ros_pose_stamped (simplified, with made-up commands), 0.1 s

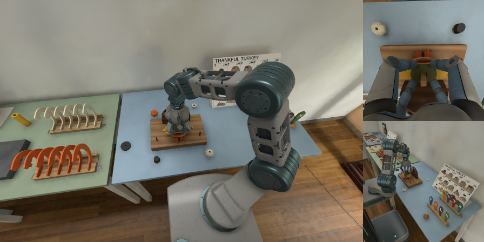R 421 117 127, -1 0 -100, 72 70 0, 53, tips 0 -34 157, 35 0 158, 0 37 157, -37 0 157. Base. Head -7 54. Camera 12 154 742, 58 -8 -81, -13 -99 0
pose: {position: {x: 0.4210, y: 0.1174, z: 0.1267}, orientation: {x: -0.388, y: -0.922, z: 0.000, w: 0.004}}
gripper: {position: 0.0528}
thumb: {thumb_x: 0.0000, thumb_y: -0.0344, thumb_z: 0.1571}
index: {index_x: 0.0351, index_y: 0.0000, index_z: 0.1576}
middle: {middle_x: 0.0000, middle_y: 0.0374, middle_z: 0.1575}
ring: {ring_x: -0.0372, ring_y: 0.0000, ring_z: 0.1575}
base: {forward: 0.0000, left: 0.0000, turn_left: 0.000}
head: {pan: -0.131, tilt: 0.945}

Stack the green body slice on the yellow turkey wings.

pose: {position: {x: 0.4213, y: 0.1176, z: 0.1272}, orientation: {x: -0.388, y: -0.922, z: 0.000, w: 0.004}}
gripper: {position: 0.0693}
thumb: {thumb_x: 0.0000, thumb_y: -0.0438, thumb_z: 0.1572}
index: {index_x: 0.0441, index_y: 0.0000, index_z: 0.1576}
middle: {middle_x: 0.0000, middle_y: 0.0449, middle_z: 0.1575}
ring: {ring_x: -0.0448, ring_y: 0.0000, ring_z: 0.1575}
base: {forward: -0.0002, left: 0.0000, turn_left: 0.000}
